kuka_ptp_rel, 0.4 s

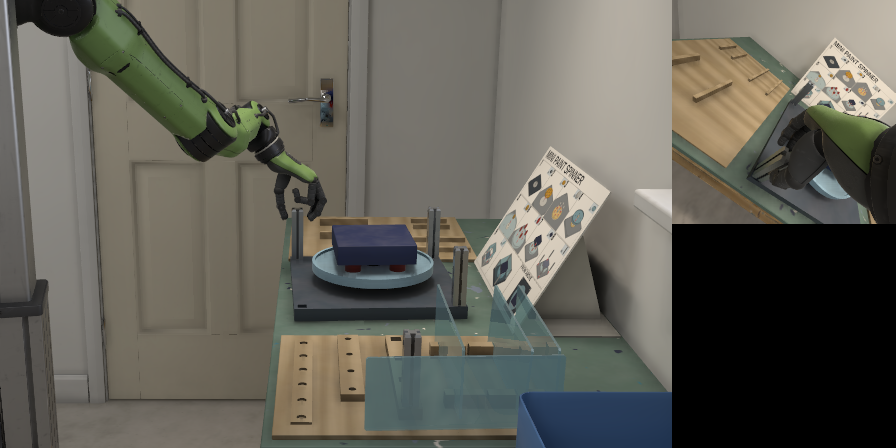R joints 23 39 59 -82 80, 462 -596 125, -2 2 -100, -11 -99 -2, 40, tips 15 19 124, 24 74 126, 6 74 125, -10 41 65. Torso joints 821. Base. Camera -1412 -262 627, 94 -21 -27, -21 -98 1

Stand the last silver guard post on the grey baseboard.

PTP_REL {A1 1.04, A2 0.58, A3 1.41, A4 -3.95, A5 1.57}
GRIP(40.1)
SET_middle({middle_x 1.0, middle_y -0.1, middle_z 0.0})
